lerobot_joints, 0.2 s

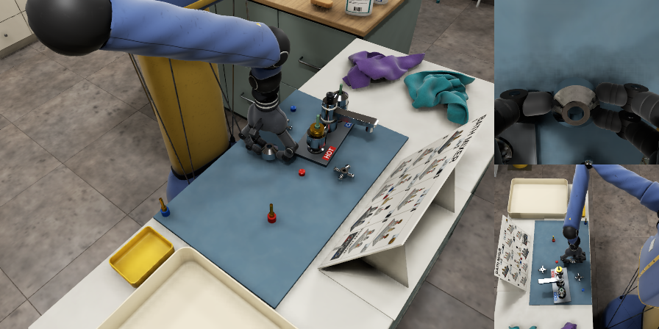R joints 93 32 -125 121 -60 -15 -24, 569 -144 28, 0 0 -100, -95 -30 0, 41, tips 0 -35 159, 15 28 160, -15 28 160. Torso joints 855. Camera 1189 -670 885, -54 39 -74, 64 76 -7
{"j1.pos": 92.7, "j2.pos": 32.5, "j3.pos": -124.5, "j4.pos": 120.7, "j5.pos": -59.7, "j6.pos": -14.5, "j7.pos": -23.6, "grip.pos": 27, "thumb_x.pos": 0.0, "thumb_y.pos": -35.4, "thumb_z.pos": 159.3, "index_x.pos": 15.2, "index_y.pos": 28.2, "index_z.pos": 160.1, "middle_x.pos": -15.2, "middle_y.pos": 28.3, "middle_z.pos": 160.0, "t1.pos": 855.5}

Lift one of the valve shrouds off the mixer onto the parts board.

{"j1.pos": 92.8, "j2.pos": 32.1, "j3.pos": -124.6, "j4.pos": 120.8, "j5.pos": -59.9, "j6.pos": -14.8, "j7.pos": -23.1, "grip.pos": 17, "thumb_x.pos": 0.0, "thumb_y.pos": -32.2, "thumb_z.pos": 158.0, "index_x.pos": 15.2, "index_y.pos": 25.9, "index_z.pos": 159.4, "middle_x.pos": -15.2, "middle_y.pos": 25.9, "middle_z.pos": 159.3, "t1.pos": 855.5}
